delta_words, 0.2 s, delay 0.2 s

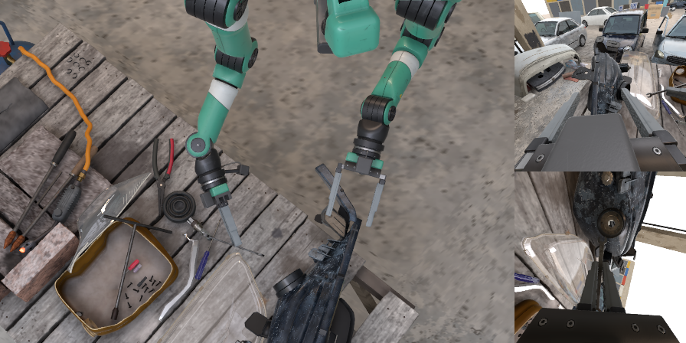R -36 1597 494, 36 37 -86, 25 -92 -29, 8. L 219 1476 515, -25 41 -88, -96 0 28, 80. Base. Camera 2559, 1 92 39, 100 -1 0

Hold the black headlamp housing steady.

R right 0 tipaway 0 close 8 L tipaway 0 B493484533
